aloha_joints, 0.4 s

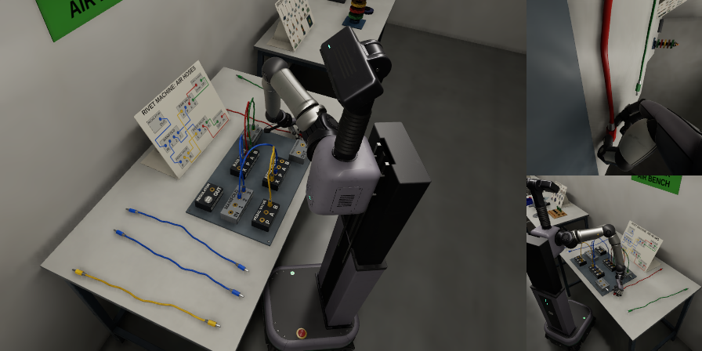R joints -54 123 136 98 -65 -43 98, 29 -521 3, -56 42 -71, -52 -85 -9, 9, tips 15 24 91, 15 54 91, 5 36 60, -8 33 54. Torso joints 825. Base. Camera 357 656 1118, -9 -65 -76, -100 9 4
[-0.948, 2.152, 2.367, 1.710, -1.132, -0.746, 1.705, 0.11, 0.015, 0.024, 0.091, 0.015, 0.054, 0.091, 0.005, 0.036, 0.060, -0.008, 0.033, 0.054, 0.825, 0.000, 0.000, 0.000]

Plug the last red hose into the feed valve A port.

[-0.945, 2.144, 2.372, 1.704, -1.139, -0.753, 1.707, 0.03, 0.015, 0.029, 0.091, 0.015, 0.050, 0.092, 0.005, 0.036, 0.062, -0.008, 0.034, 0.055, 0.825, 0.000, 0.000, 0.000]
